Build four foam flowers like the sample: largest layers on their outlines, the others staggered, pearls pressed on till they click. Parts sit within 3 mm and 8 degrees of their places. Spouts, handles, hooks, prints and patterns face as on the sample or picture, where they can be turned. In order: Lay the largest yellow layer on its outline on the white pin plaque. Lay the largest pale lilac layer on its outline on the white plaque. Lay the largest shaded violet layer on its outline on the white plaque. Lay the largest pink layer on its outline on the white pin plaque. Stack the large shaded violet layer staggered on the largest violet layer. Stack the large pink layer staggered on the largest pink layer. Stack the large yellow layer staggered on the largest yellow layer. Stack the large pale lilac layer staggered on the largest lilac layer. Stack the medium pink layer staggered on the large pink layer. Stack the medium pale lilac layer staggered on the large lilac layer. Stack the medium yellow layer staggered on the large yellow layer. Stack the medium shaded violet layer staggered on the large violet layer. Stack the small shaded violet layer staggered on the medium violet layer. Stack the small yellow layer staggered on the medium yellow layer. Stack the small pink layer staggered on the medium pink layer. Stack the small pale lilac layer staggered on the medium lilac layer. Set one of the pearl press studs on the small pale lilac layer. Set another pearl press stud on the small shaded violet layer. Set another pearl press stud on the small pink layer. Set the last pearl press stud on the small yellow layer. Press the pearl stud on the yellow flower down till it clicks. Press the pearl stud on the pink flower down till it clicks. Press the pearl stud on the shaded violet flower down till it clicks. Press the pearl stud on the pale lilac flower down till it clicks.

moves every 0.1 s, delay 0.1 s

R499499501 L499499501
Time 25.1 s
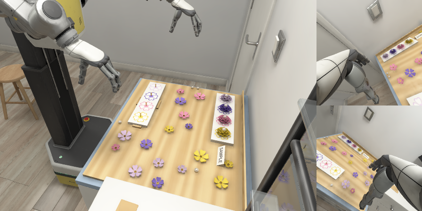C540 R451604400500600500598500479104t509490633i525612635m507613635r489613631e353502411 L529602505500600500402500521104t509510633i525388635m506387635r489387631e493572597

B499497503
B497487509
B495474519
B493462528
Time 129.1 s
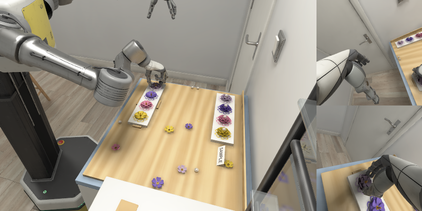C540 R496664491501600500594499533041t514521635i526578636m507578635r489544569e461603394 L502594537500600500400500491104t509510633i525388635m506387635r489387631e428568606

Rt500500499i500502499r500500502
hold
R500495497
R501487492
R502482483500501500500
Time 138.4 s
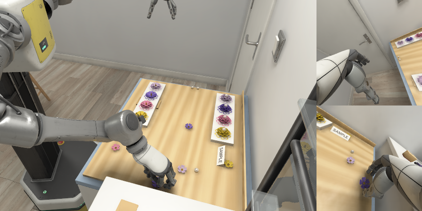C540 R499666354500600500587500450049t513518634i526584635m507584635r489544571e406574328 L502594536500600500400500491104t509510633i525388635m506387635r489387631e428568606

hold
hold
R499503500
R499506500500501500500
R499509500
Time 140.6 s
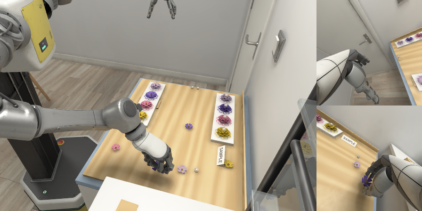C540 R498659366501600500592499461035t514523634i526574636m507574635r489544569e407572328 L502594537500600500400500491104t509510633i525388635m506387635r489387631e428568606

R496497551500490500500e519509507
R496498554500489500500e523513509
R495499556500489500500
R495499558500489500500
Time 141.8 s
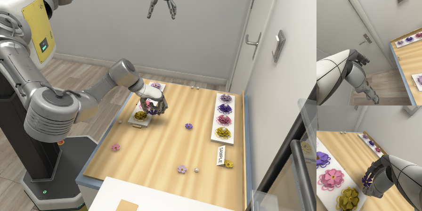C540 R494658435501600499600499508035t514523634i526574636m507574635r489544569e438592350 L502594537500600500400500491104t509510633i525388635m506387635r489387631e428568606

R495499557501488500500e530511536
R495499555500489500500
R496499551500490500500
R496500546501491500500
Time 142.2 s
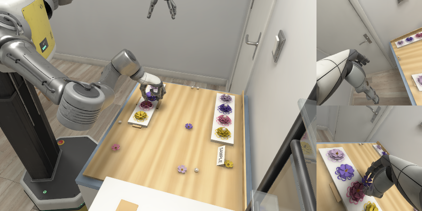C540 R492658455501600499598499522035t514523634i526574636m507574635r489544569e447595361 L502594537500600500400500491104t509510633i525388635m506387635r489387631e428568606

R496500541501491500500e517507530
R496502531500493500500e513504524
R497503521500495500500e509503518
R498502510
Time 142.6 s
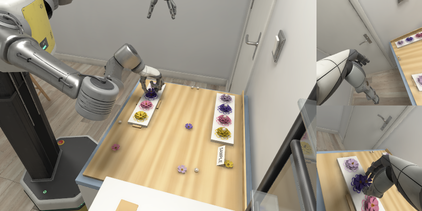C540 R491660471500600499594500533035t514523634i526574636m507574635r489544569e455599375 L502594537500600500400500491104t509510633i525388635m506387635r489387631e428568606

hold
hold
hold
hold
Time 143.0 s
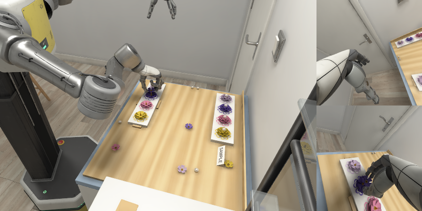C540 R491660472500600500594500534035t514523634i526574636m507574635r489544569e455599375 L502594537500600500400500491104t509510633i525388635m506387635r489387631e428568606

R500501499
R500502499500501500500
R499504499
R499505499
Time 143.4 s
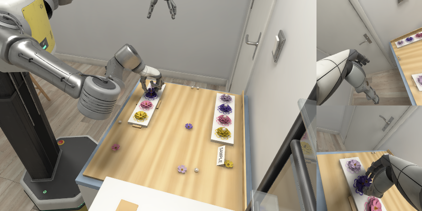C540 R491661472500600500594500533035t514523634i526574636m507574635r489544569e455600375 L502594537500600500400500491104t509510633i525388635m506387635r489387631e428568607

R499506499
R499506500t500502500
R499505500t500501500i500499500
Rt500499500i500501500m500501500
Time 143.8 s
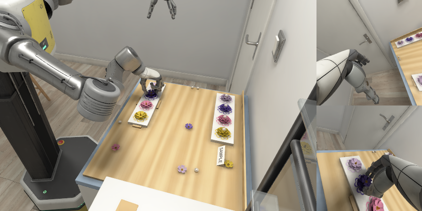C540 R491664472500600500594500533035t514523634i526574636m507574635r489544569e454602375 L502594537500600500400500491104t509510633i525388635m506387635r489387631e428568607

hold
Rt500499500i500501500m500502500
Rt500499500i500502500m500502500
R499500499t500497500i500503500m500503500
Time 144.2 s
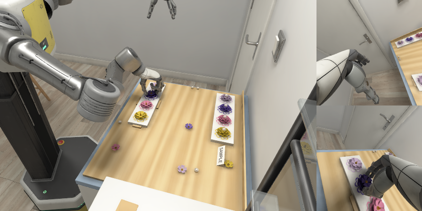C540 R491664472500600500594500533038t514522634i526575636m507576635r489544569e454602375 L502594537500600500400500491104t509510633i525388635m506387635r489387631e428568606

Rt499496500i500504500m500504500
Rt500497500i500506500m500505500r500500501
Rt500499500i500504500r500500502
R500495498t500501500
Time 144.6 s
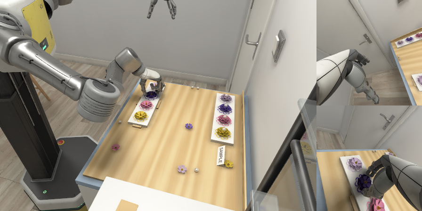C540 R491664472500600500594500533047t513518634i526582636m507581635r489543570e454602375 L502594537500600500400500491104t509510633i525388635m506387635r489387631e428568606

R503487495
R509482488t500501500
R518485477t500501500
R525491468t500503500i500498499m500498500e492482478
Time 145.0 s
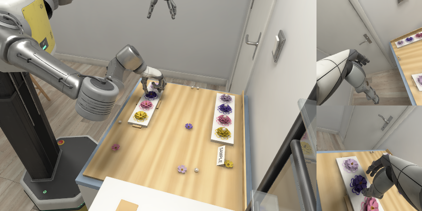C540 R495659467500600500594500533046t513519634i526582636m507582635r489544571e453597371 L502594537500600500400500491104t509510633i525388635m506387635r489387631e428568606

R529496463t500502500i499497499m500499500e490483477
R531498461t500501500i500498500e489485478
R533499458500501500500t500501500m500499500e489486480
R536499455e490487483
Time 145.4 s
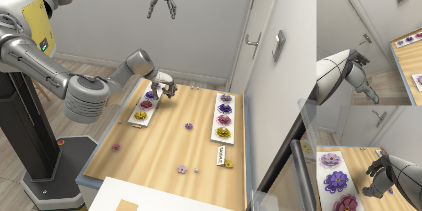C540 R508658451500600500595500533043t514521634i526579636m507580635r489544571e449590362 L502594537500600500400500491104t509510633i525388635m506387635r489387631e428568607

R537499454e491487485
R535499456e493490489
R533500459e495491492
R530503463500501499500e497495496
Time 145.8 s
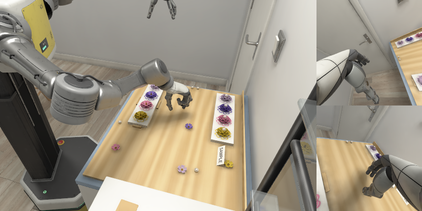C540 R523658433500600500595500532041t514522634i526579636m507580635r489544571e446585356 L502594537500600500400500491104t509510633i525388635m506387635r489387631e428568607

R527509466
R521514473
R512518483
R505516492
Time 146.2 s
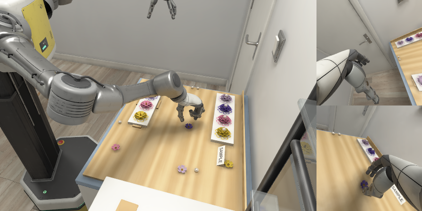C540 R532663422500600500595500532041t514522634i526579636m507580635r489544571e445585356 L502594537500600500400500491104t509510633i525388635m506387635r489387631e428568607

R501509498
R499502501
hold
hold
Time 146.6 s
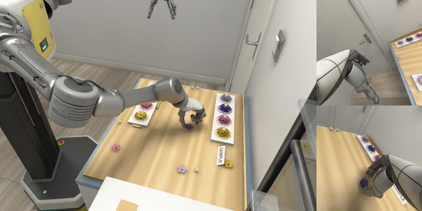C540 R533666421500600500595500531041t514522634i526579636m507580635r489544571e445588356 L502594537500600500400500491104t509510633i525388635m506387635r489387631e428568607

hold
R499503500500501500500
R499506500
R499509501500501500500
R499510501t500501500i500497500m500498500
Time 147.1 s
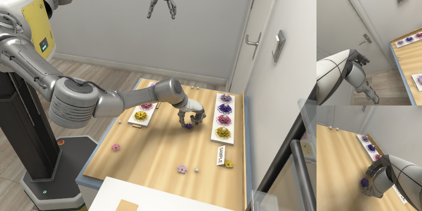C540 R533668421500600500595500531041t514522634i526579636m507580635r489544571e445590357 L502594537500600500400500491104t509510633i525388635m506387635r489387631e428568607

R498508500t501504500i500494500m500495500
R499504500i500494500m500495500
R499501500t501504500i500494500m500495500
R499501500t501504500i500494500m500495500
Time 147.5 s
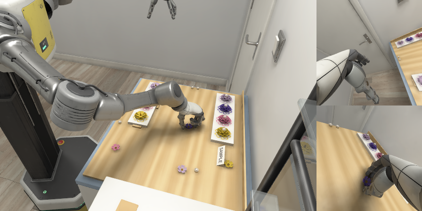C540 R533671421500600500595500530033t514525634i526574636m507575635r489544571e445592357 L502594537500600500400500491104t509510633i525388635m506387635r489387631e428568607

R498501500t501504500i500493500m500495500
Rt500501500i499492499m500495500
Rt500502500i499496499m500499500
Rr500500499
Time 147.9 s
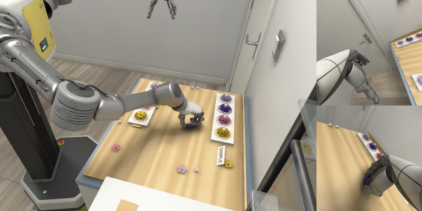C540 R533671422501600500595499530028t515527634i526571636m507570636r489544571e445592357 L502594537500600500400500491104t509510633i525388635m506387635r489387631e428568607

R498500500
R498493500i500498499
R497483502500501500500
R493473508500505500500e502487499
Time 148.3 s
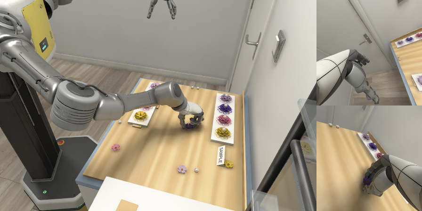C540 R533671421500600500595500530027t515527635i526570636m507571636r489544570e445592357 L502594537500600500400500491104t509510633i525388635m506387635r489387631e428568607

R486470515500508500500e503487500
R480475523500509500500r500500499
R475484529500509500500
R472492533500510500500
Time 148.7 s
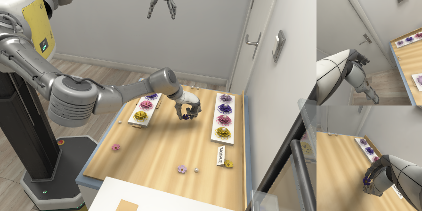C540 R527660428501600500598499520027t515527635i526570635m507570636r489544569e445588357 L502594537500600500400500491104t509510633i525388635m506387635r489387631e428568606

R470497535500511500500t500502499
R468499538500511501500e514513522
R466499541500512501500e516514526
R464499543499512500500e518516532
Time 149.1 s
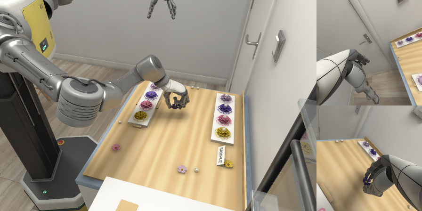C540 R515658443501600500600499504027t515527634i526570635m507570636r489544569e450593364 L502594537500600500400500491104t509510633i525388635m506387635r489387631e428568606

R464500542499513500500e518518535
R466500539500512501500e517517538
R469500536500511501500e515516537
R472500533500509501500
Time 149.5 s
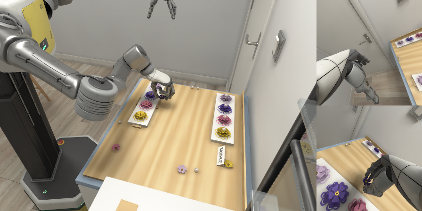C540 R501658459501600501599499486027t515527634i526570635m507570636r489544569e456600377 L502594537500600500400500491104t509510633i525388635m506387635r489387631e428568606

R474501530499509500500
R480503522499507500500
R486504515500505500500
R493503507
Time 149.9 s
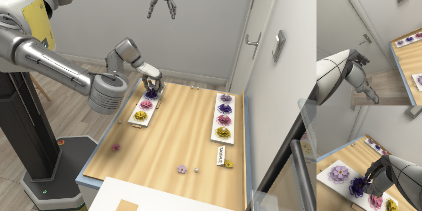C540 R492659470501600500597499476027t515527634i526570635m507570636r489544569e459605387 L502594537500600500400500491104t509510633i525388635m506387635r489387631e428568606

R497500502500501501500
hold
hold
hold
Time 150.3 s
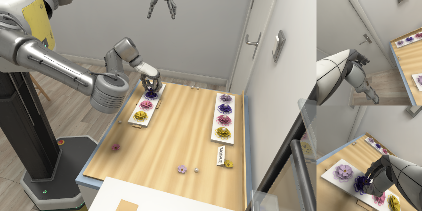C540 R491660472500600500596500473027t515527634i526570635m507570636r489544569e459606390 L502594537500600500400500491104t509510633i525388635m506387635r489387631e428568606

hold
hold
R500500498
hold
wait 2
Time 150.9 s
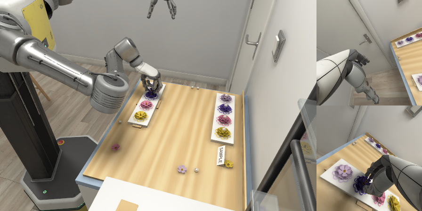C540 R491660471500600500596500473027t515527634i526570635m507570636r489544569e459606389 L502594537500600500400500491104t509510633i525388635m506387635r489387631e428568606

R499500499
R499502499
R499505499
R499507499i500499500
R499505499t500501500
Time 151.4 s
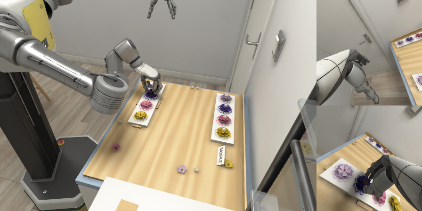C540 R491662471500600500596500473027t515527634i526570636m507570636r489544569e458607389 L502594537500600500400500491104t509510633i525388635m506387635r489387631e428568606

R499502500t500499500i500501500
Rm500501500
Rt500499500i500501500m500502500
Rt500499500i500501500m500502500
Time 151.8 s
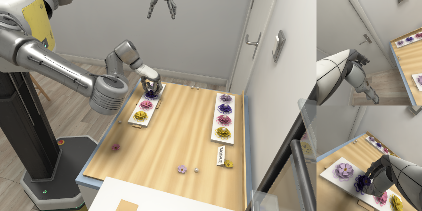C540 R491663471500600500596500473029t515526634i526571636m507571636r489544569e458608390 L502594537500600500400500491104t509510633i525388635m506387635r489387631e428568606

Rt499497500i500503500m500504500
Rt499496500i500504500m500504500
Rt500498500i500505500m500504500r500500501
R499498499t500501500r500500502
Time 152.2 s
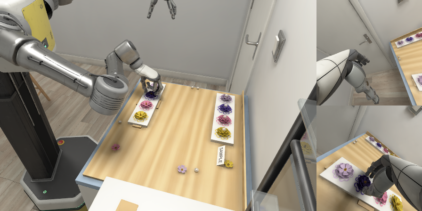C540 R491663471500600500596500473037t514523634i526575636m507576636r489544569e458608390 L502594537500600500400500491104t509510633i525388635m506387635r489387631e428568606

R499492499i499502500e502494499
R499485499e504489500
R499482499
R499484500
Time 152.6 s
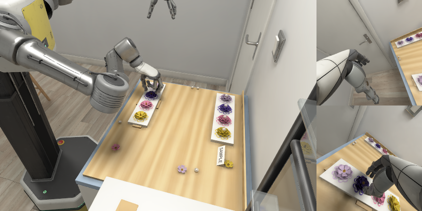C540 R491659471500600500596500473037t514524634i525577636m507577636r489544571e459606389 L502594537500600500400500491104t509510633i525388635m506387635r489387631e428568606

R499490500
hold
hold
hold
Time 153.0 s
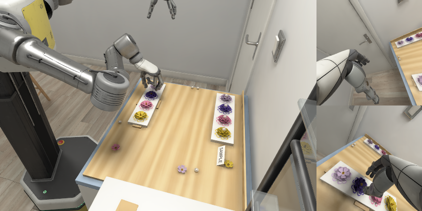C540 R491656471500600500596500473037t514524634i525577636m507577636r489544571e460604389 L502594537500600500400500491104t509510633i525388635m506387635r489387631e428568606

Rt500499500i500502500m500499499
Rt499492502i499511502m499490494
Rt496480502i495523502m499479477
Rt496472500i493528499m500473458
Rt496476497i493522496m500483455
Ri498511497m500493476
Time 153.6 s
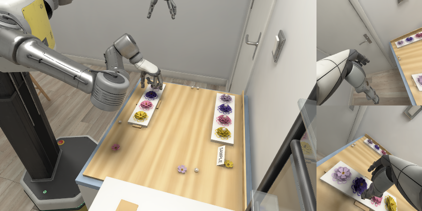C540 R491656471500600500596500473057t511504636i521601638m505553609r489544571e460604389 L502594537500600500400500491104t509510633i525388635m506387635r489387631e428568606

Ri498504498m501498492
Rm501500496
hold
R499499498t500502500i499496501
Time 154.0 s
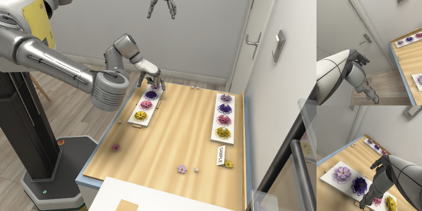C540 R491656471500600500596500473072t509491633i517611634m507546583r489544571e460604389 L502594537500600500400500491104t509510633i525388635m506387635r489387631e428568606

R505499491499498499500t501506501i500490502
R512500482498495499500t501509500i500488501
R521500471497492499500t502510500i500488500
R527500461497489499500t502510500i500490500e490482465
